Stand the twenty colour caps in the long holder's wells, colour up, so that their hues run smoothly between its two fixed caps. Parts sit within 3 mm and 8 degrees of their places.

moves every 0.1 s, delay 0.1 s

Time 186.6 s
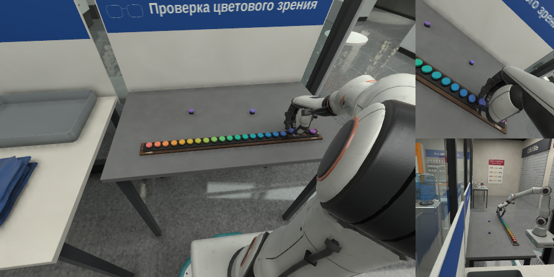C547 R586627381500600505488495599015t522547676i533584678m508583678r486561579l469559572e539530267

R500507499
R500508499
R500506500
hold
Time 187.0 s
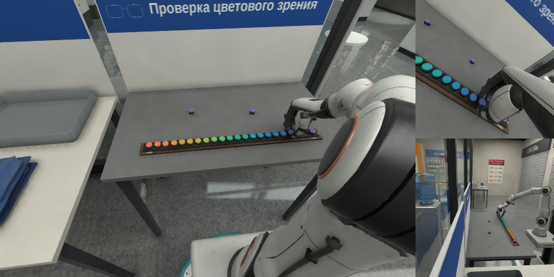C547 R586630381500600505488495599015t522547676i533584678m508583678r486561579l469559572e539530267

hold
R500499499
hold
Rt500506499i500496499m500497499
R500500500500501500500t500502500i500499500m500499500
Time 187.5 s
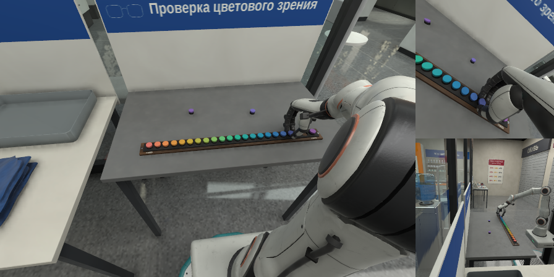C547 R587630381500600505488495599015t522547676i533584678m508583678r486561579l469559572e539530268

Rt500499500i500501500m500501500
R499499499500501500500i500502500m500501500
R500499499500502500500t500498500i500502500m500502500
Rt500498500i500503500m500503500
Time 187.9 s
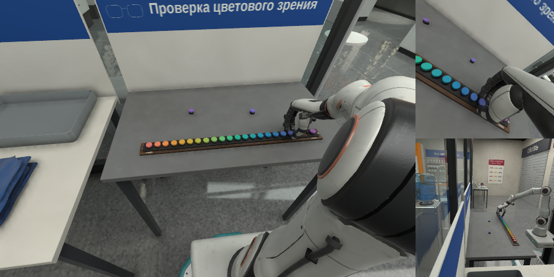C547 R586630381500600505490495599018t522545677i534586678m508584678r486561579l469559572e539530268

R500498500500501500500t500494500i500506500m500507500r500499502l500499502
R500491500i500507500m500509500r500496505
R498482502r500497508l501497507
R488477514r500499505l501498504
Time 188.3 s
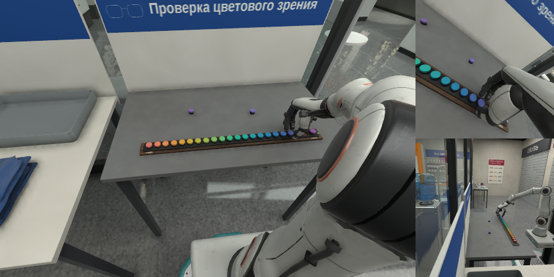C547 R587628381500600505492495600032t521540677i534592678m509592678r486558583l469558574e539530267

R477478528500499500500r500500503l501498507
R469485538r500500503l501499506
R466493540500499500500
R464497543r500500503
